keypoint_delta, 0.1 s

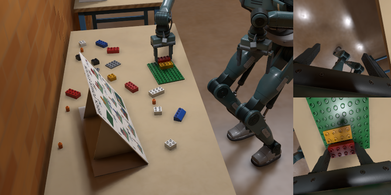R 41 938 1665, 0 100 0, -96 0 -28, 62. L 391 808 1336, 0 100 0, -82 1 57, 110. Base. Camera 977, -3 58 82, 100 4 0

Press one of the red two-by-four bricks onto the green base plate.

R502503497491500499507500504
